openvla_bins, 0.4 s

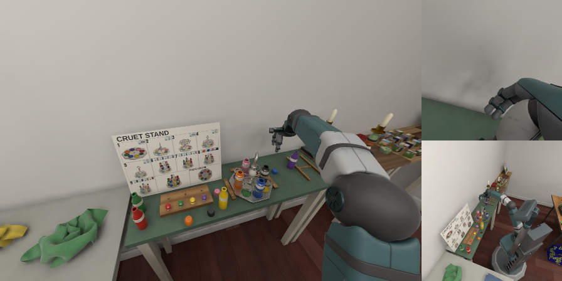R 341 31 734, 0 83 55, 22 -54 81, 40, tips 15 19 124, 24 75 125, 6 74 125. Base. Camera 571, 0 -83 -55

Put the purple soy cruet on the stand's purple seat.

135 121 121 128 131 130 85 129 131 128 128 124 128 128 125 128 128 128 128
